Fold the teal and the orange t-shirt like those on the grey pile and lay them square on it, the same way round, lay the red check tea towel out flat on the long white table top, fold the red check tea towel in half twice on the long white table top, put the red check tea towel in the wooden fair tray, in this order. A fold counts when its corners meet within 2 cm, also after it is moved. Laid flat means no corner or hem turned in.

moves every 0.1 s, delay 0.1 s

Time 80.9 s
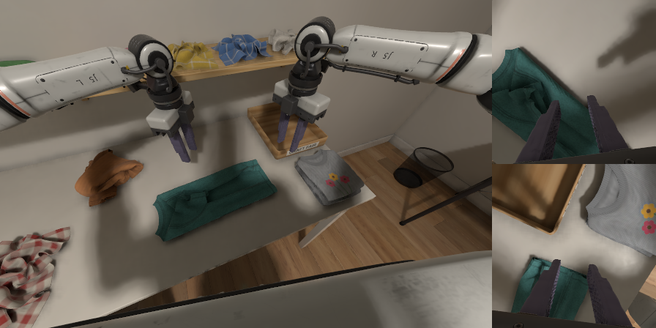C551 R529590339500600500562500422041e592523300 L453595334500600500520500598041e399529279 E491551

R498499499 L498499499
L498499499
hold
hold
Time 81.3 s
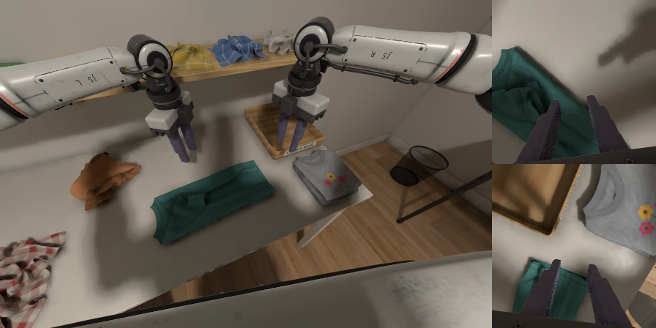C551 R528590339500600500562500422041e593523301 L452595334500600500520500598041e399529281 E491551

hold
R495500496500502501500 L499500497500498500500
R489501492501504501500 L498500494501496500500
R486501489501504501500 L498500492501494500500
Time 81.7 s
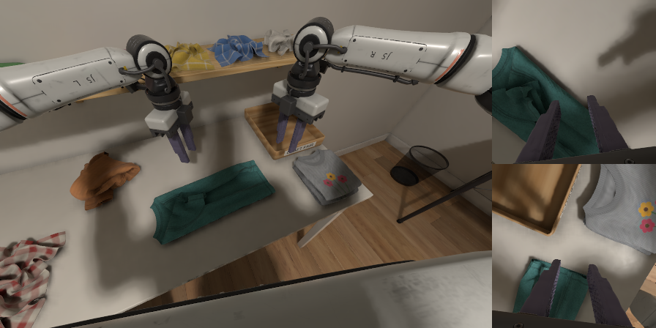C551 R527590338499600500561501420041e593523300 L452595333500600500518500598041e399529281 E491551

R485500489501505502500 L498500491501493500500
R484501488501506502500 L497501491501493500500
R482502487501506502500 L497501490501493500500
R480502486502506502500 L496501489501492499500
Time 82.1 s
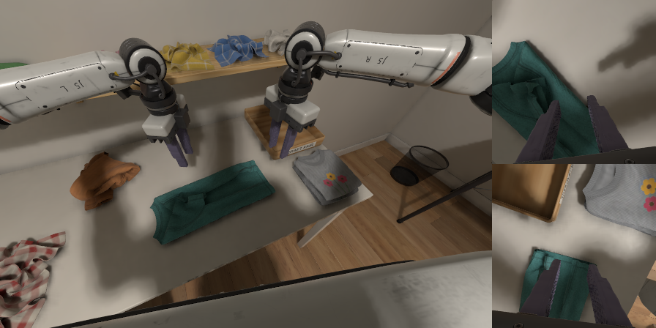C551 R520590333497600502554504416041e591523301 L451595330500600502508498600041e395529279 E491551

R480502485502507503497 L496501489501492499497
R479502485501507503500 L496501489500491500500
R479502485501507503500 L496502489500490500500
R477503484502508503500 L495502489501490500500
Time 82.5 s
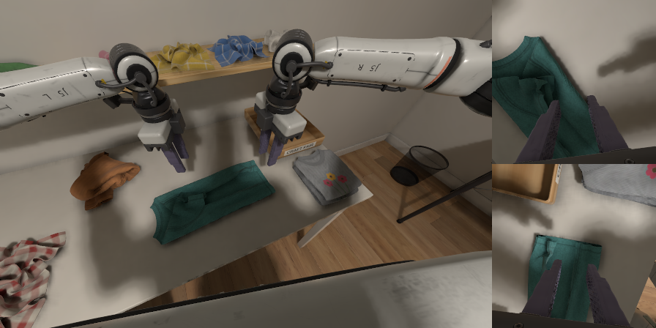C551 R511591327494600505545508411038e588523303 L449595325500600504495496600040e391530276 E491551

R477503483502509503500 L495502489502490500500
R477504482502509503500 L495502489502490500500
R476504482501508503500e484496505 L495503489501489500500
R475505482502509503500 L494504489501489500500
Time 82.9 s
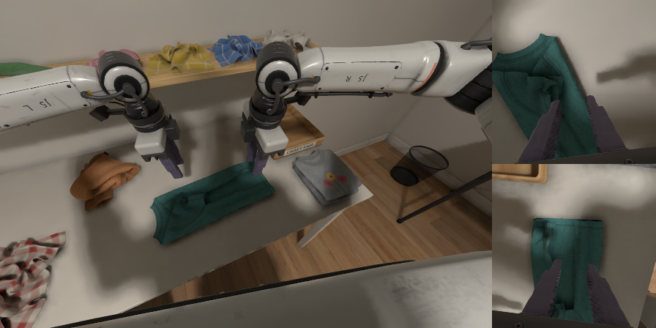C551 R501593319491599510532512406038e583523305 L447596320500600506479494598038e387530272 E491551

R475504483502509503500 L493504490501489500500
R476505482502509503500 L493504491501488499500
R475505482502510504500 L493504491501488499500
R475506482502510504500 L493504491502488500500
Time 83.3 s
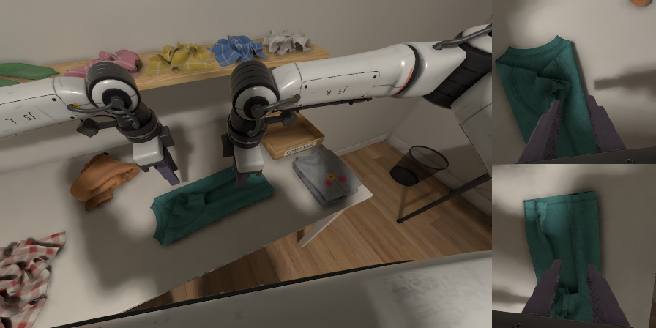C551 R490595311488598514518516403038e574522307 L444598316499600508462492592038e383531269 E491551

R475506482502510504500 L492504492502488500497
R475506482501510504500 L491504493501487500500
R475506482500511504500 L491505493500485499500
R473507482499512505500 L490505494500484499500
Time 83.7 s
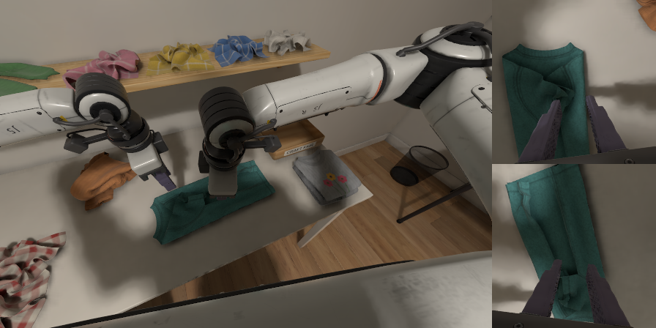C551 R479598304485597519502519402038e563523309 L441600312498599510445490583038e380532265 E491551

R472508482499512505500 L489506495500483498500
R470508482499512506500 L488507496500482498500
R469509483498512506500 L486508497500482498500
R470509483498511506500 L486509497499482499500
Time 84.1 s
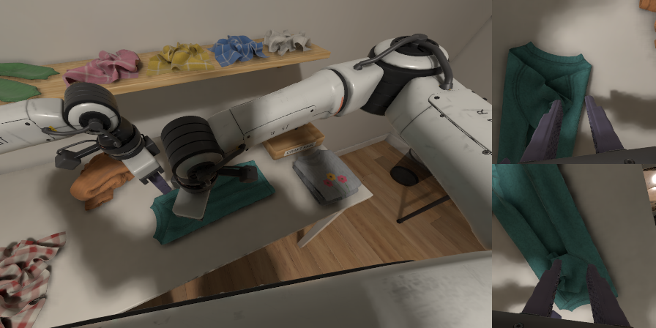C551 R467601296481596520482517403038e550526309 L436603310498600510425492565035e376533261 E491551

R470510483499511505500 L486509497499483499500e494501491
R470510485499512505500e470507494 L486509498500483498500e492501491
R472510485498512506500e473509493 L487509499500483498500
R474511486498511506500e477509493 L488511499500483498500
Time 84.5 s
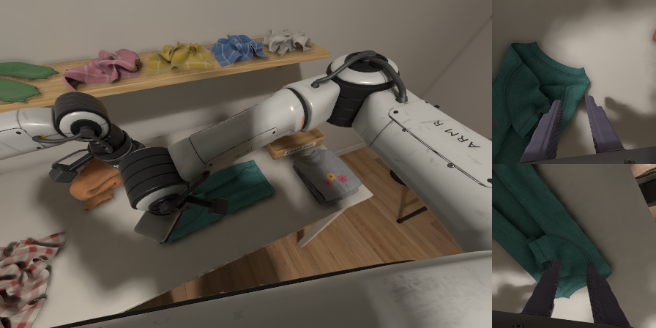C551 R453605289478595522464513408038e537530307 L430607309498600508410495543035e373534257 E491551

R476512489499511505500e478511493 L489511500500483499500
R478511490499511505500e480511493 L490510500500483499500
R481510490498511506500 L492510500500484498500
R485511492498510505500 L493511500500485498500
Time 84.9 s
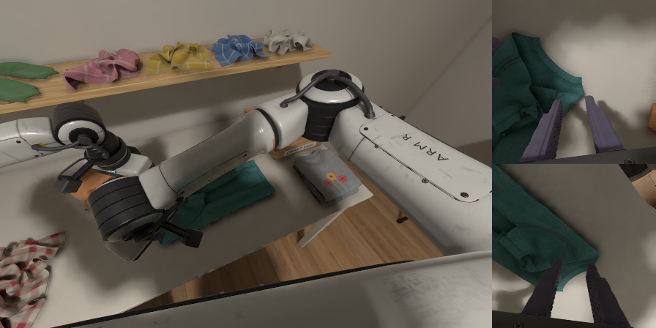C551 R443610284474594524448507415038e527534304 L425611309499600508402497519035e371536254 E491551

R488510495499510505500 L494509501500485499500
R491510496499509505500 L497509500500486499500
R494510497499508504500 L498509500500487499500
R496509498499505502500 L499509500500492499500
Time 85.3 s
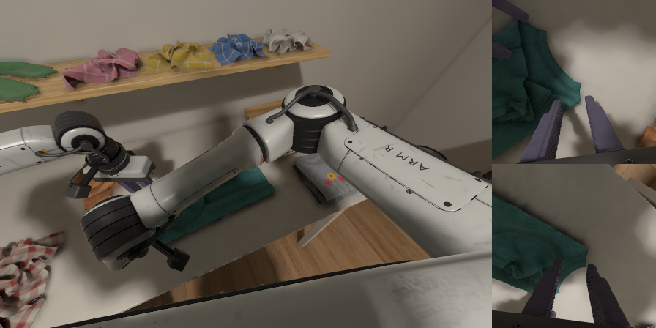C551 R438614281471592525436501423038e522539301 L423615309499600507400499497035e370538252 E491551

R498509499 L500510500
R499509500 L500509500
R499509500 L500508500
R499508500 L500508500
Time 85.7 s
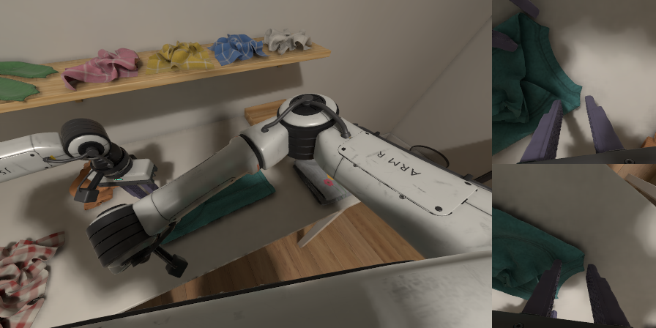C551 R437618281471592526434500425038e521541301 L423619309500600507400500492035e371540252 E491551

R499508499 L500509500e501501501
R499508499 L500508500e501500501
R499507499 L500507500e501501501
R500507500 L500507500e501503501
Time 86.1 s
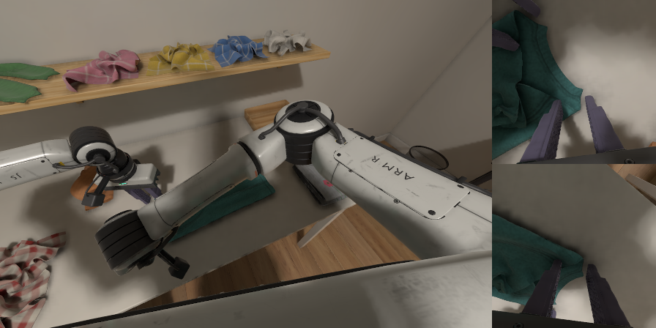C551 R437623281471592526434500425038e520544300 L423623309500600507400500492035e371542252 E491551

R500505500 L500506500e501503501
R500504500500500500497 Le501502501
hold
hold
